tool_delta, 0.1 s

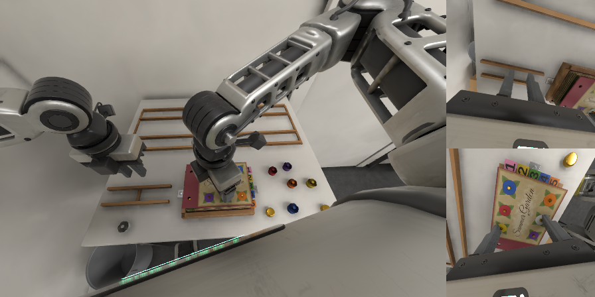R -15 350 146, 0 100 1, 52 1 -85, 87. L -226 346 169, 0 100 0, 100 0 6, 26. Base. Head -17 55. Camera 1207, 0 82 57, 100 0 0

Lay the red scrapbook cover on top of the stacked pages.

R500500506500500500485 L500500500 B500500500
